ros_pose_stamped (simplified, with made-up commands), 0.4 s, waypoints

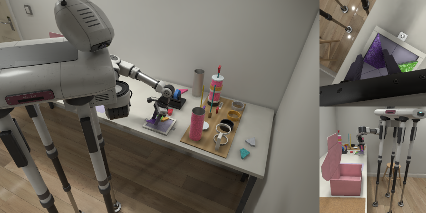R 471 175 61, -36 1 -93, 0 100 1, 45. Base. Camera 195 -863 1003, 22 76 -61, 96 -28 0
pose: {position: {x: 0.4706, y: 0.1751, z: 0.0613}, orientation: {x: -0.001, y: -0.983, z: -0.005, w: 0.185}}
gripper: {position: 0.0454}
base: {forward: 0.0000, left: 0.0000, turn_left: 0.000}

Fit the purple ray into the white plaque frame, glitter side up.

pose: {position: {x: 0.4671, y: 0.1753, z: 0.0517}, orientation: {x: -0.006, y: -0.981, z: -0.002, w: 0.195}}
gripper: {position: 0.0396}
